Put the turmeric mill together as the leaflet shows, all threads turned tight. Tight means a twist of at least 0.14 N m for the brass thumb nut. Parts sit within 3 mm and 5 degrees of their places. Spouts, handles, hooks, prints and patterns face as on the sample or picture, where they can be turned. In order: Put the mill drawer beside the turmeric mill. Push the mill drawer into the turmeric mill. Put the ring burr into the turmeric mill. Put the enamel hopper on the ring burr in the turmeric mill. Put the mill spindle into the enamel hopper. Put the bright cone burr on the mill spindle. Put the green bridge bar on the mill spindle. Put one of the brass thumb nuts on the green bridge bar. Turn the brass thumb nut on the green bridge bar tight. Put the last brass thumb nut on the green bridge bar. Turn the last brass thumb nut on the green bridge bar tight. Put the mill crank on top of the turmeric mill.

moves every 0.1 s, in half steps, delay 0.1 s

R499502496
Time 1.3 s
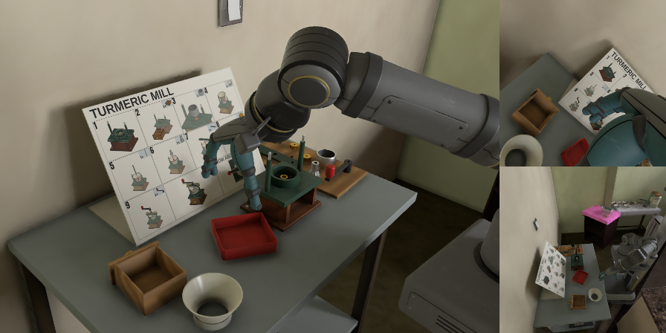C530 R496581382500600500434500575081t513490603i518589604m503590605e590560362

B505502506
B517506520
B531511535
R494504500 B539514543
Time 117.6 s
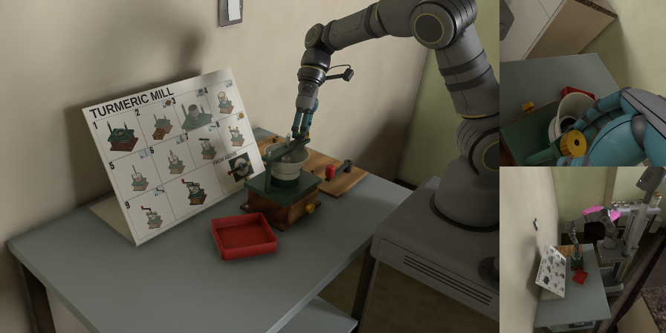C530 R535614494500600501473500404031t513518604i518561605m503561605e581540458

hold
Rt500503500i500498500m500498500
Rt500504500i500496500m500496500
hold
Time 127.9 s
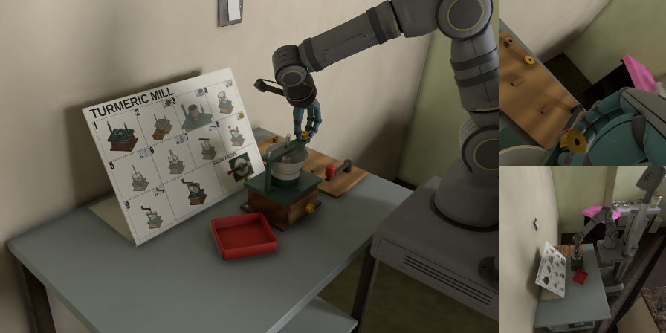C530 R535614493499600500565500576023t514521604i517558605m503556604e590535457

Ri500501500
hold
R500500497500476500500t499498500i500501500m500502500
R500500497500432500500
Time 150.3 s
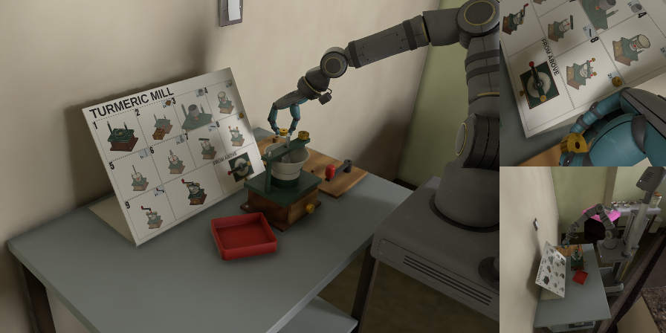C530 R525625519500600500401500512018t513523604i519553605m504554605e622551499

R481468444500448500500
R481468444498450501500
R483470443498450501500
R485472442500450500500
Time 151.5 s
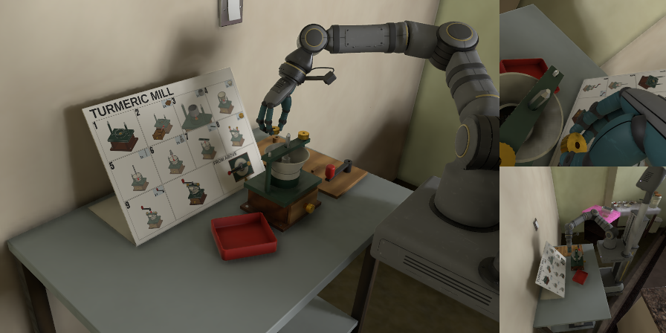C530 R517611492500600500426500432018t513523604i519553605m504554605e611564507

R491484434500450500500
R491486434500450500500
R491488434500450500500
R493490433499450498500t503520493
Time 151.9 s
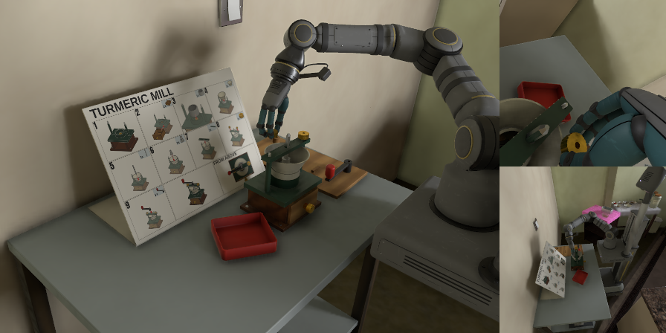C530 R516609483500600500445500416018t513523604i519553605m504554605e605567508

R495494436500450500500
R495502439500454500500
R497504452500464500500
R497504470500478500500
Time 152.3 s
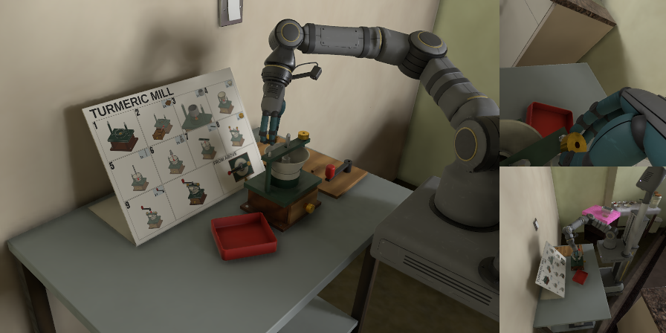C530 R514608472500600500474500404018t514523604i519553605m504554605e595570505

hold
hold
hold
R502508499
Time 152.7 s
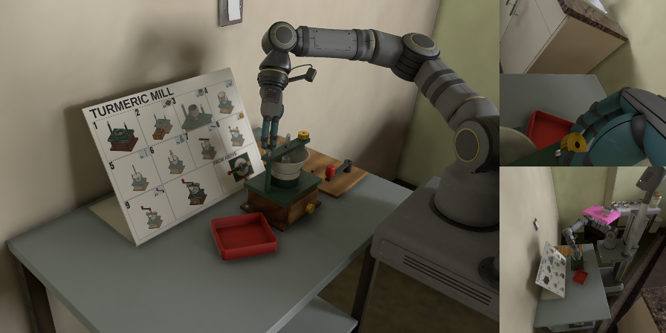C530 R514609470500600500480500402018t514523604i519553605m504554605e593570505

R502516499
R502520499
R500518497
R500518497
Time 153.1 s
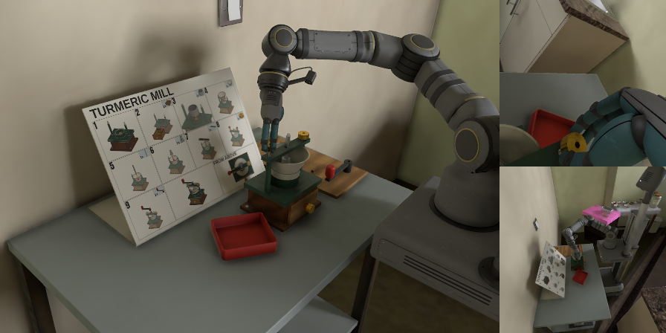C530 R514611470500600500480500402018t514523604i519553605m504554605e594571505

R500516497
hold
R500506497
hold
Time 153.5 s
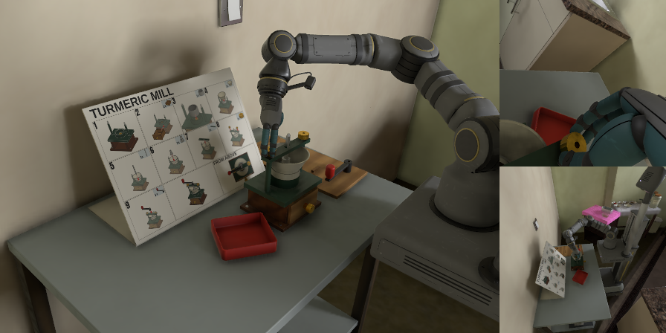C530 R514613470500600500480500402018t514523604i519553605m504554605e594571506

hold
R500502497500544500500e539486509
R500502497500590500500
R500500497500626500500
R500502497500638500500
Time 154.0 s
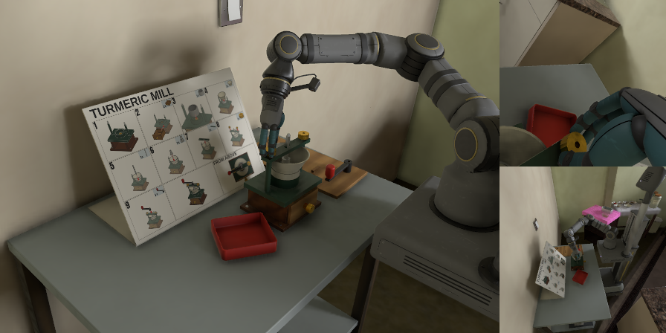C530 R514613470500600500462500407018t514523604i519553605m504553605e599569507

R502502499500640500500
R502502499500640503500
R502502499500638503500e519348317
R503502498501638502500e492376290
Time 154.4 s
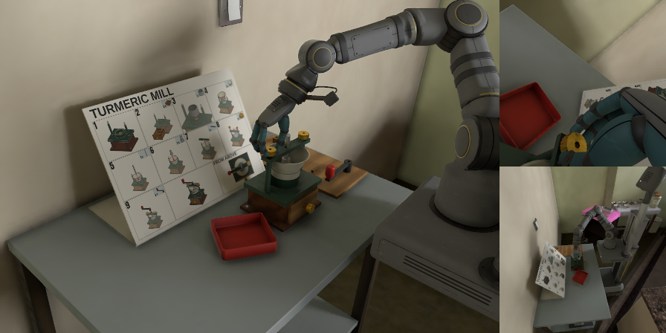C530 R514613470501600501408501460018t514523604i519553605m504554605e612547494

R503504498500634500500
R503502498500630500500e463456341
R503500498501632502500t502518494m500492497
R502498499502636503500
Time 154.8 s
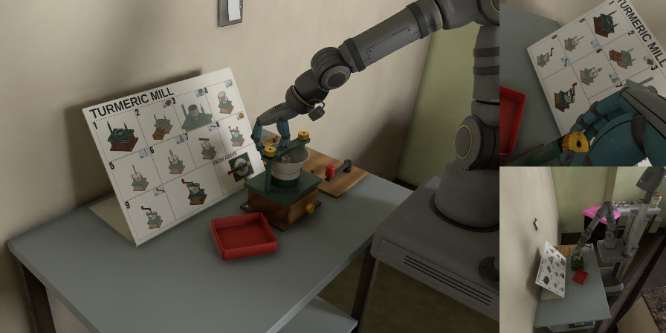C530 R514614470502600499406502534018t513524604i519554605m504555605e609530463

R502498499505642504500
R502500499507644502500
R503500498506646501500e382556539
R503500498504646499500
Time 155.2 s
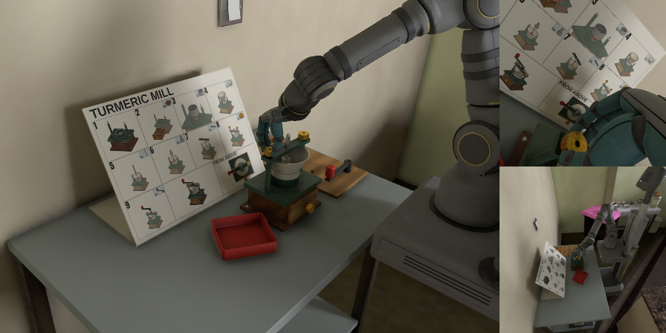C530 R514613470500600498456502590018t514524604i519554605m503554605e598533463

R503500498503644498500
R503502498503642498500
R504502495503620498500t500510498i499493498m500496499
R504500495503580498500t500501500i500501500m500501500
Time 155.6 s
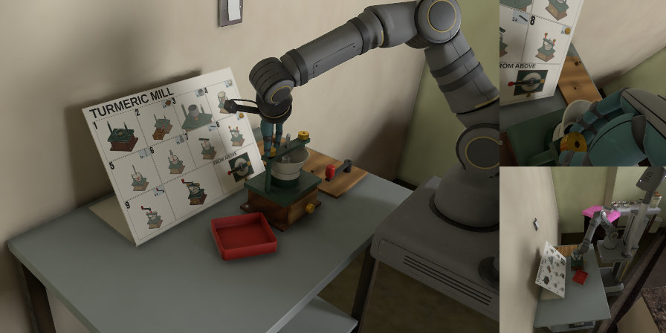C530 R514613470499600499536501593018t514523604i519553605m503554605e580544466

R504500495502540499500t500499500e476520491
Rt500499500i500502500m500502500
Rt500498500i500502500m500502500
R500500497t500498500i500502500m500503500
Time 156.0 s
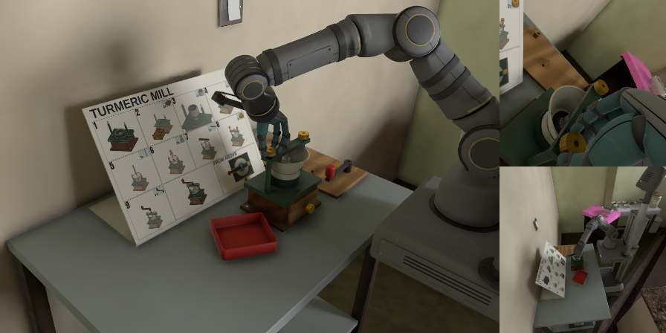C530 R515613470500600500566500575022t514521605i519556605m503555605e574548465

R499500498500500500500t499495500i500506500m500505500
Rt499496500i499505500m500505500
Rt499498500
R500500497500492500500i499501500
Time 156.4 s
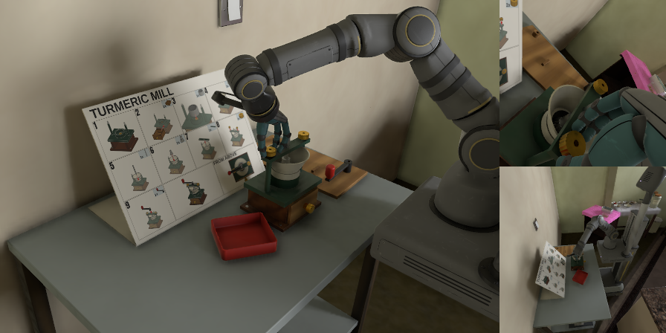C530 R514613470500600500566500575032t514517605i518561605m503561605e573549465

R500500497500454500500
R500500497500412500500
R500498497500378500500
R502498496500362500500e598432495
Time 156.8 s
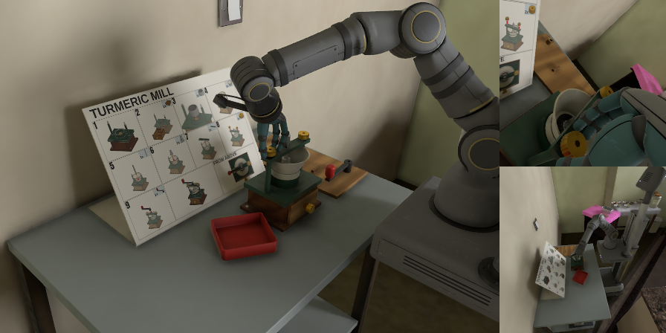C530 R514614470500600500542500591032t513517605i518562605m503562605e580543464

R502498496500358500500
R502500496500356500500
R502500496501356502500
R502502496500358500500
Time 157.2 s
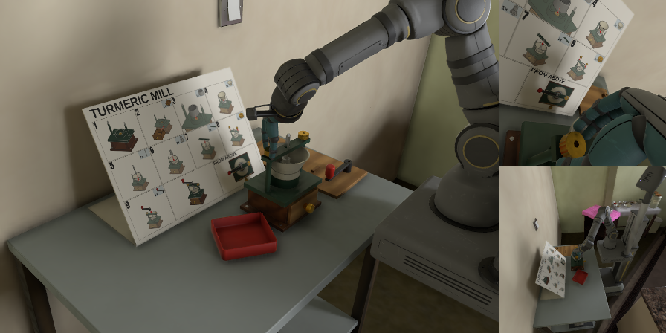C530 R514613470500600499464501593032t513517605i518562605m503562605e598532461

R502500496501370502500
R500500497501386502500e548488477
R496498498501396504500
R496498501500392503500
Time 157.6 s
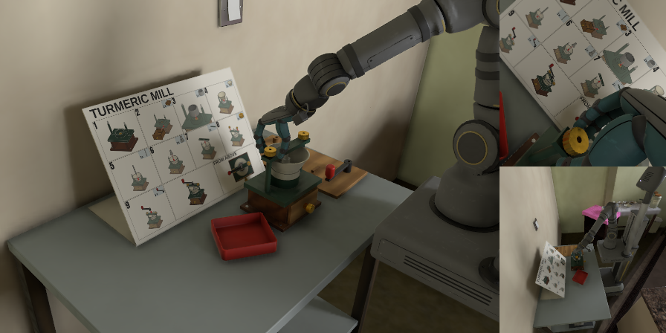C530 R515614470502600499415502552032t513517605i518562605m503562605e607529455

R496496501498382504500
R496492501498372504500
R498490501498362504500
R498494501498358504500
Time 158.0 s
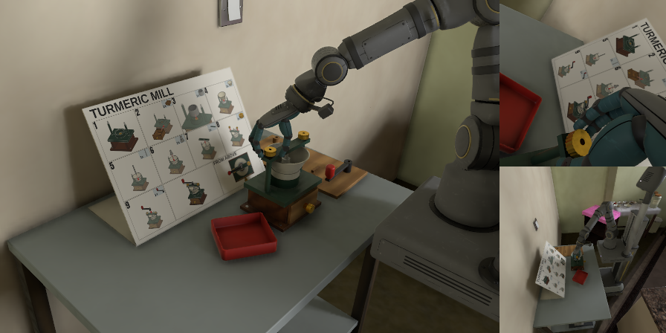C530 R515614470502600500400502491032t513517605i518562605m503562605e611534475

R498500501498356504500
R500504500498356501500
R502504499498358501500
R502504496497392500500
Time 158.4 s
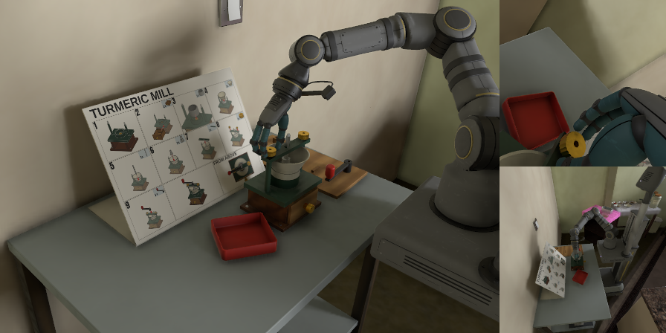C530 R514613470500600501437501422032t513517605i518562605m503562605e605557502

R502504496497436500500
R502502496500472500500
Rt499502500i500498500m500499500
Rt499505500i500495500m500496500
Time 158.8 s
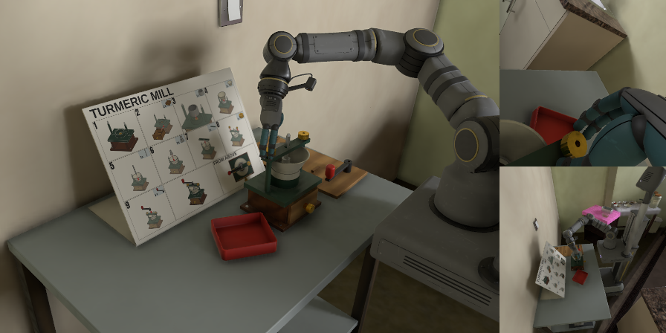C530 R515614470500600499480499402032t513517605i518562605m503562605e595567504

Rt500505500i500495500
Rt500502500i500498500m500498500
Rt500505499i500497499m500499500
Rt501512497i500493498m500497499
Rt502519494i499488496m500494498
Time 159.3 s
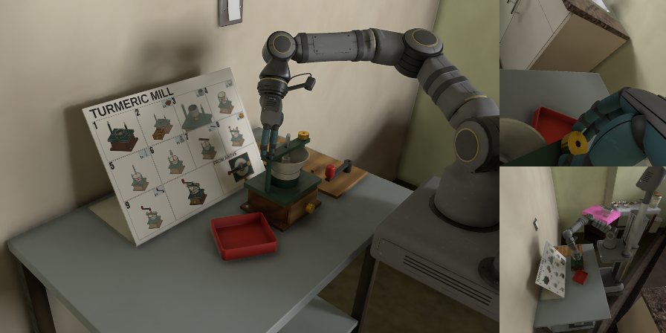C530 R514614470500600500481500402023t513522604i518556605m503558605e594567504

Rt502519494i499488497
R500498497500504500500
R499498496500536500500i500488496m501496499
R499498496502580499500
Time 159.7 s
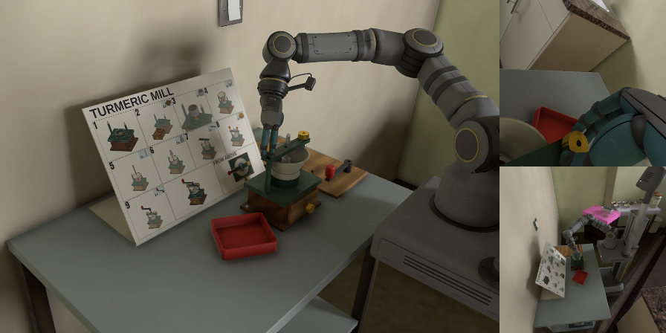C530 R515614470500600500479500402018t513524604i517555605m503555604e596567504

R500498497502616499500t501518494e590420481
R500498497500634500500
R500498497498640501500
R500500497500642503500
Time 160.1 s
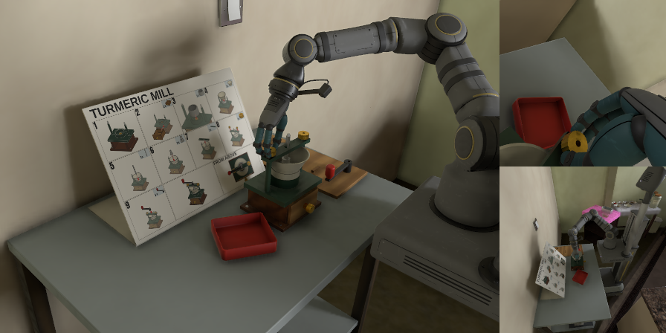C530 R515614470501600501426501433018t512524604i519555605m504555604e609550498

R500500497500638503500
R500502497500630500500
R500502500500620500500
R500498500501610502500t504518494
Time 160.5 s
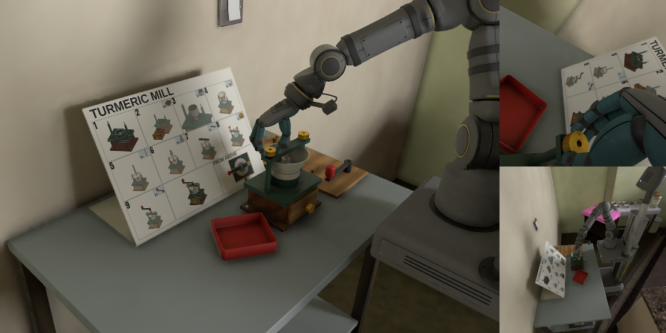C530 R515614470502600500400502502018t511525604i519555605m504556604e609531465

R502496499502602503500
R502496499502602503500
R500498500503614500500
R500498500503630500500
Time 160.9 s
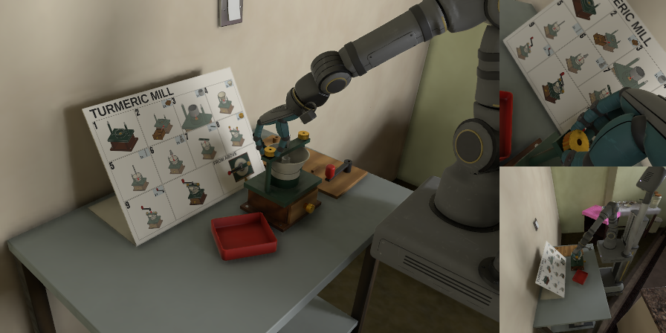C530 R515614470501600499414502551018t513525604i519556605m504556604e607529455

R498498501506640501500t502516495i498486496
R500498500506644501500
R500498500504644499500
R502500499503644498500
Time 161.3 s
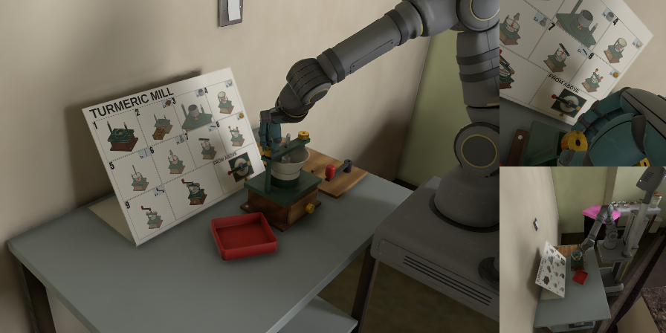C530 R514614470500600499482501598018t514524604i518555605m504555604e590537463

R503500498503642498500
R503500498503626498500t501512496i500493498m500498499
R505500496503588498500t500502500i500499500m500499500
R505500496502548499500t500499500i500501500m500501500
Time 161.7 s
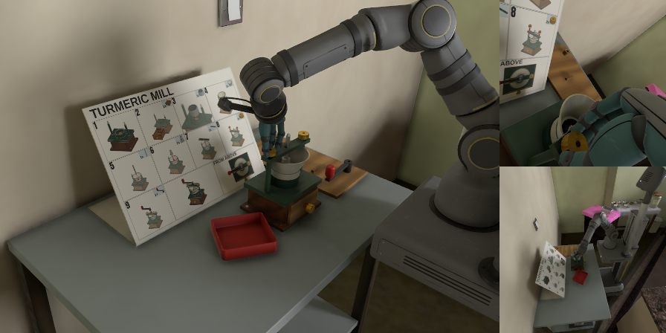C530 R514614470500600499555501584019t513523604i518555605m504555604e575547464

R502500496502520499500t500499500i500502500m500502500
Rt500499500i500502500m500503500
Rt500499500i500503500m500503500
R500500497t500495499i500505500m500504500
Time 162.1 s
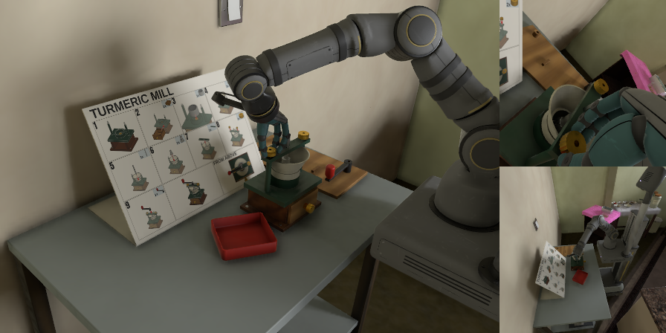C530 R515614470500600500566500575023t514521605i518557605m504556604e574548464

Rt499496500
Ri500502500m500503501
R500498497500496500500
R500500497500464500500e520484507
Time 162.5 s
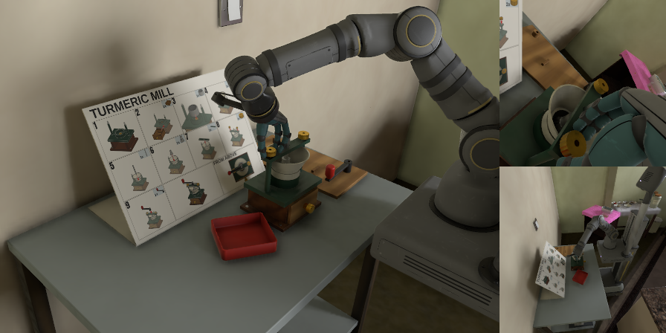C530 R515614470500600500566500575031t513517605i518561605m504560605e573548464

R500500497500420500500
R500500497500382500500
R500498497500364500500
R500498497500358500500
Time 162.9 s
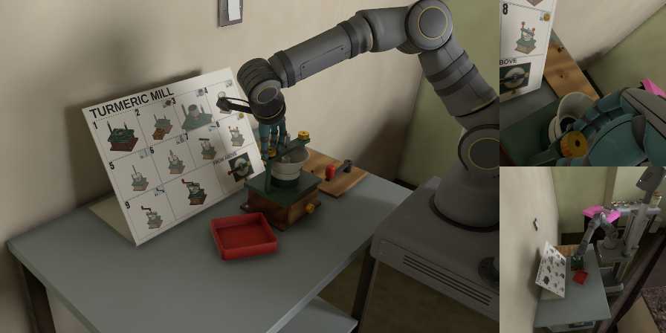C530 R514614470500600500537500593032t513516605i518561605m504561605e579543464

R502498496500356500500e613440479
R502500496500356500500
R504502495500356500500
R501502494500370500500
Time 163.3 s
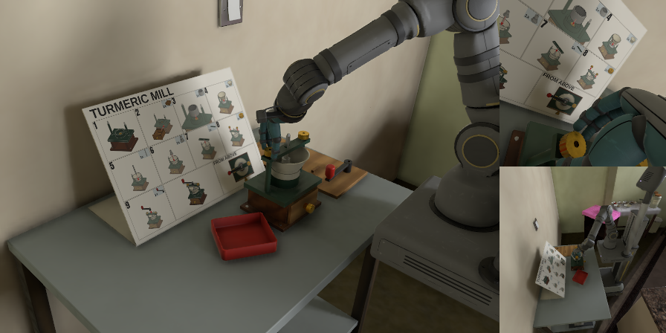C530 R514614470501600499449501586032t513516605i518561605m504561605e601531459

R499500496501386502500
R498498497500400503500
R497498500500404503500e521502532
R496496501501404504500
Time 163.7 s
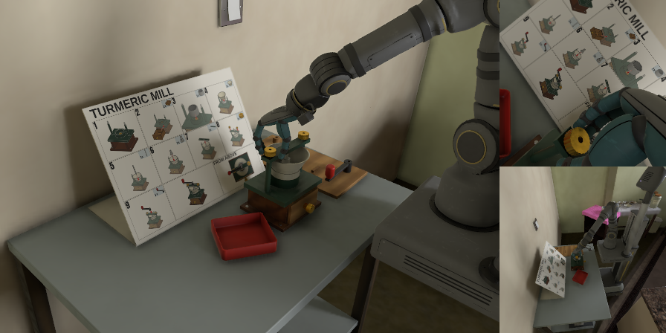C530 R515614470502600499410503544032t513516605i518561605m504561605e608529455

R497494502501400504500
R497492500498388504500e521570698
R498492501498374504500
R498496501498362504500
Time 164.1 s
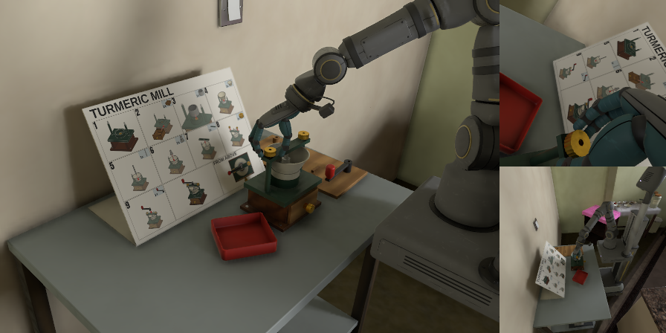C530 R515614470502600500401502489032t513516605i518561605m504561605e610533473

R500500503500358503500
R500504500498356501500
R502506499500358500500
R502506496497392500500
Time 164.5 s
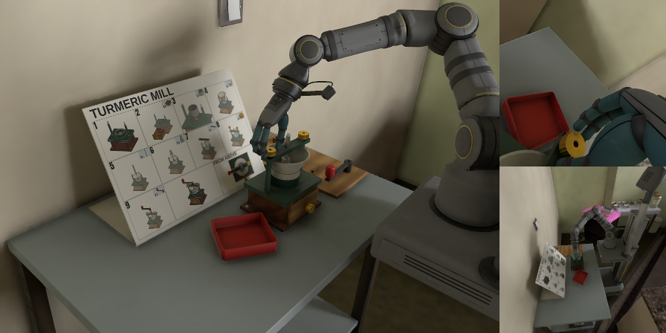C530 R514613470500600500445500416032t513516605i518561605m504561605e601560503

R502504496499436498500
hold
R503500498t500503500i500499500m500498500
Rt500506500i500496500m500495500
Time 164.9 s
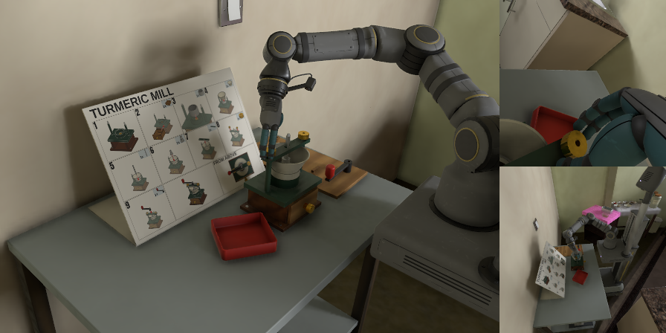C530 R514614470500600500479500402032t513516605i518561605m504561605e595565503

hold
R500500497500500500500t500501500i500498500m500499500
R500500497500502500500t500505499i500498500m500499500
R500500497501536502500t501512497i499494499m500497499
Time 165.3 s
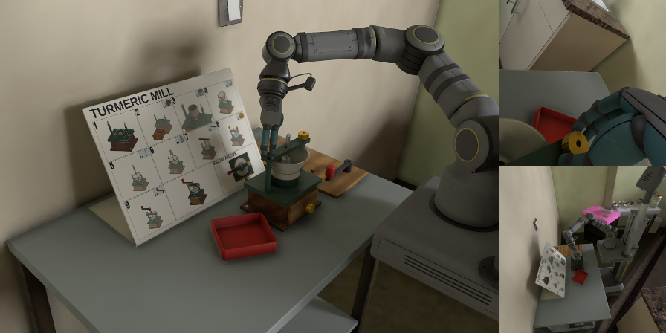C530 R515614470501600500480500402024t513521605i518558605m504557605e594565503

R500500497501580502500t501519494i499490497m500494498
R499498496501616502500t502519494i499488497m500494498
R499498496500634500500t502519493i500488496m500494498
R499498496500640500500
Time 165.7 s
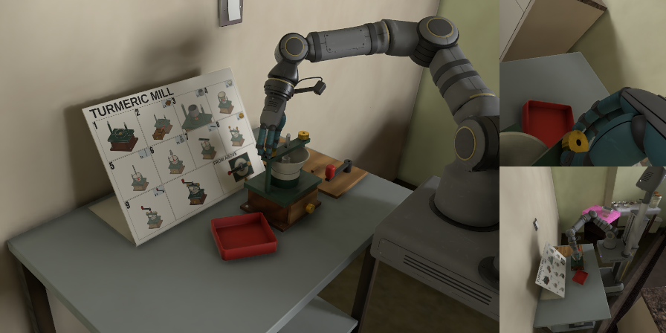C530 R514614470500600501440501420019t513524604i518556605m504555605e606553499

R500498497498642501500
R500500497500634503500
R500502497501622502500
R499502498501610502500
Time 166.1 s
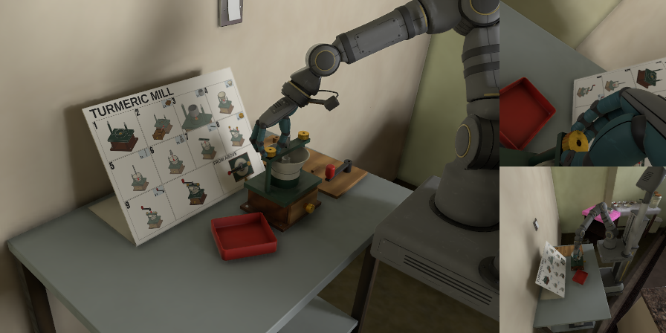C530 R515614470501600500401501484018t513525604i519556605m503555605e610533472

R499498498501602502500
R500496497501596502500
R502496499501596502500
R500498500503608500500
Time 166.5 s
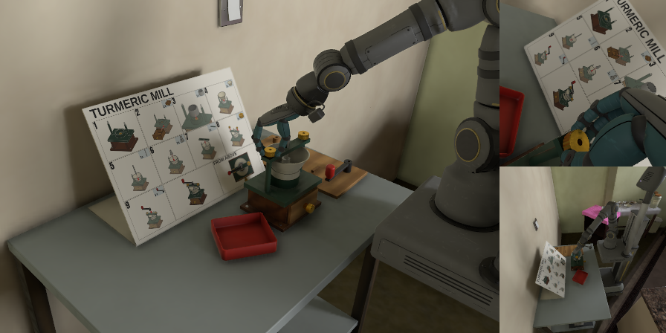C530 R515614470501600499409502540018t513525604i519556605m503555605e607529455

R500498500504624502500
R498498501506636501500t501517495i498487496
R498498501506642501500
R500498500504644499500
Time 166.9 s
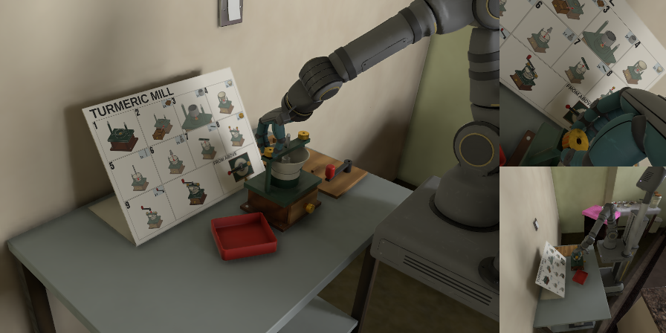C530 R514614470500600498455502589018t514525604i518556605m503555605e596533461

R502498499504644499500
R503500498503644498500t501520493i499489497
R503500498503638498500t501516495i499491498m500497499e403574510
R503500498503604498500t500506498i500497499m500499499
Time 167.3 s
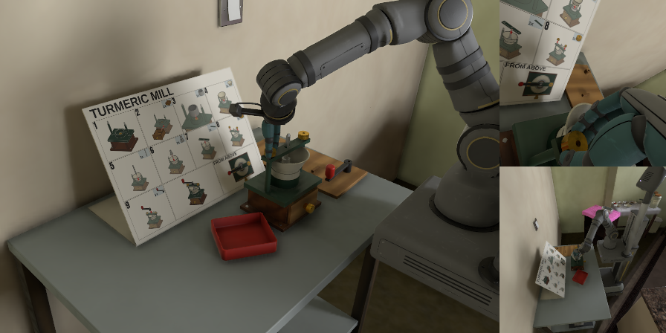C530 R514614470499600499534501594018t513524604i518556605m503554604e578543463

R503500498503564498500t500499500i500500499m500501500
Rt500499500i500501500m500501500
Rt500499500i500502500m500502500
Rt500499500i500503500m500503500
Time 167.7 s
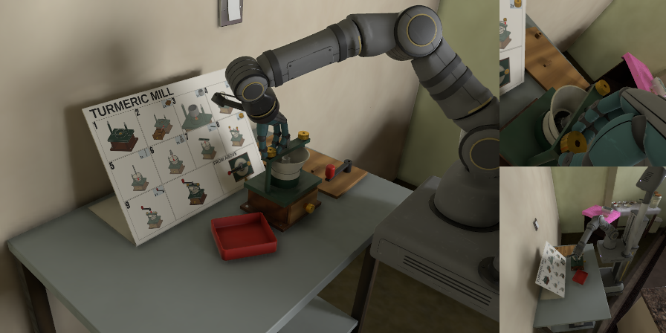C530 R515614470500600500566500575022t513521605i518557605m503555604e573548464

Rt500495500i500505500m500505500
hold
Rt499496500i500502501m500504501
R500500497500480500500t499499500
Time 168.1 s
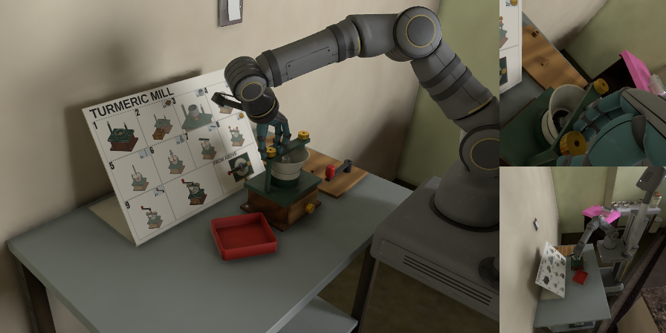C530 R515614470500600500566499575031t513517605i518561605m503560604e573548464

R500500497498438501500
R500498497498396501500
R500498497500370500500e588436498
R500498497500360500500
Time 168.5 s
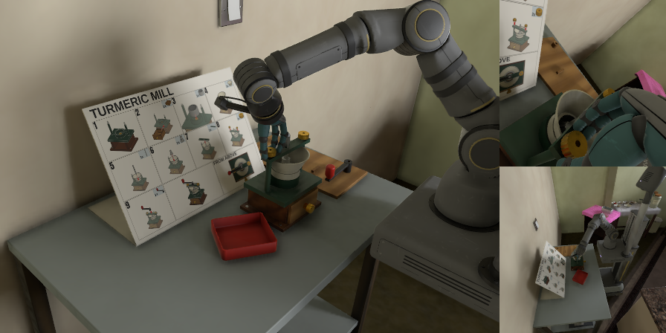C530 R514614470500600499544501590032t513516605i518561605m503561605e578544463

R500500497502356499500
R501500494502356499500
R502500493500356500500
R504500495500364500500
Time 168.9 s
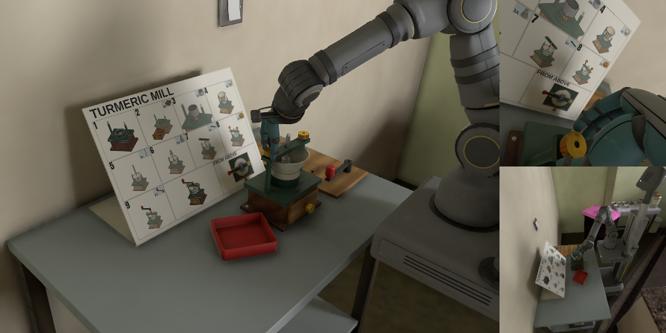C530 R514614470501600499466501594032t513517605i518561605m503562605e595534461

R502500496500382503500
R499498498500398503500
R496498498500410503500e522496509
R496498501500412503500
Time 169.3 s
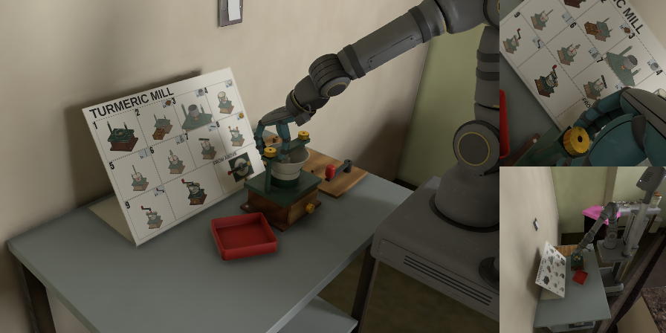C530 R515615470502600499410502544032t513517605i518561605m503562605e608529454

R496498501501410504500
R496494501501406504500
R498494501500392503500
R500494500500376503500
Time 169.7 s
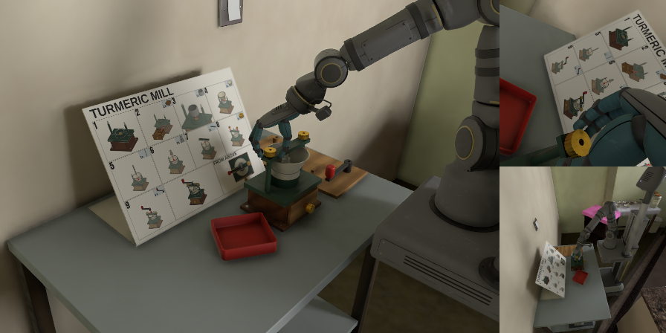C530 R515615470502600500400502502032t513517605i518561605m503562605e609531465

R500496500498364501500
R500500500498358501500
R500502500498356501500
R502506499498360501500
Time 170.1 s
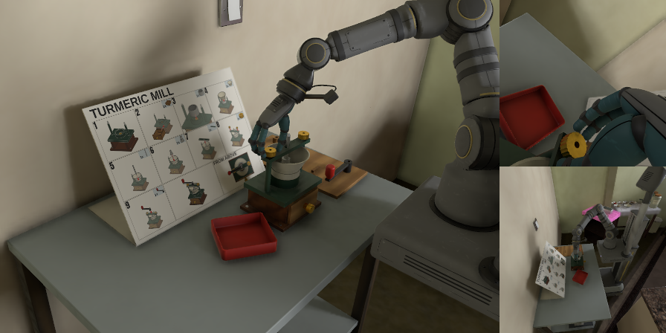C530 R514613470501600501431501428032t513517605i518561605m503562605e605553499

R503506498498396501500
R503504498500440500500
R503502498
Rt500504500i500497500m500497500
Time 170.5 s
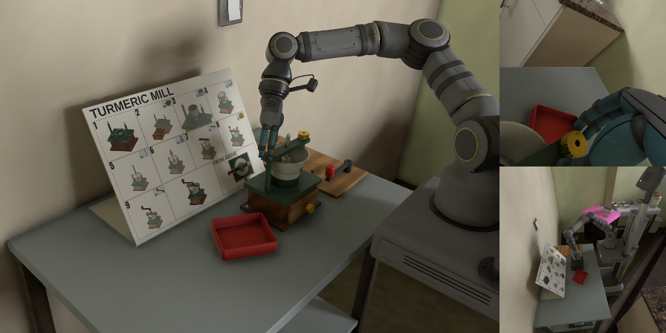C530 R514614470500600500478500402032t513517605i518561605m503562605e595562502

Rt500503500i500498500m500499500
Rt501509498i500494499m500497499
Rt500504500i500497500m500496500
Rt500507498i500496499m500497499
